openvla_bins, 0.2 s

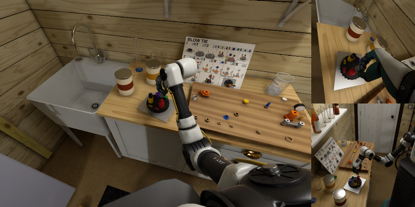R 34 -62 713, -4 67 74, -52 -65 56, 19, tips 15 28 124, 24 62 126, 6 63 125, -10 43 56, -22 41 51. Base. Head -21 48. Camera 1548, 0 -67 -75

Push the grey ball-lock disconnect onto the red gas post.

127 135 131 129 128 128 11 128 128 128 128 128 128 128 128 128 128 128 128 128 128 128 128 128 128 128 128
